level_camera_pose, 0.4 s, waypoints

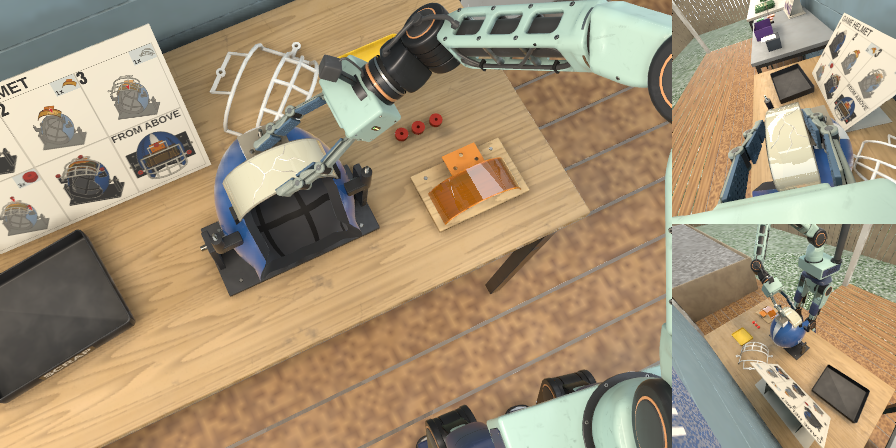R -82 941 399, -74 57 -36, -43 1 90, 66. Base. Camera 1976, 0 95 31, 100 0 0
R479735350426557464457501590066 B500500500

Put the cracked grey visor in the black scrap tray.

R479726349426557464457501590057
